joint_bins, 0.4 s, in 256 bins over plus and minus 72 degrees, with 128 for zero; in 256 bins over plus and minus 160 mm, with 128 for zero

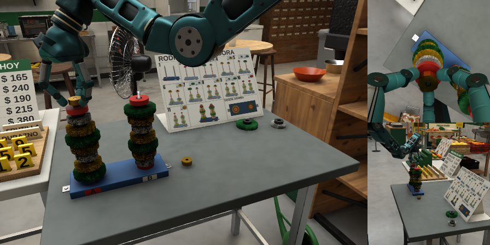R joints -15 44 74 31 -92 134, 599 192 247, 0 -1 -100, -36 -93 0, 32, tips 0 -26 152, 20 11 150, -21 12 151. Torso joints 834. Base. Camera 29 472 452, 58 -69 -42, -77 -64 -2

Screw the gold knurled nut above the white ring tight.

129 130 123 133 124 117 55 128 128 128 128 128 128 127 128 128 128 128 128 128
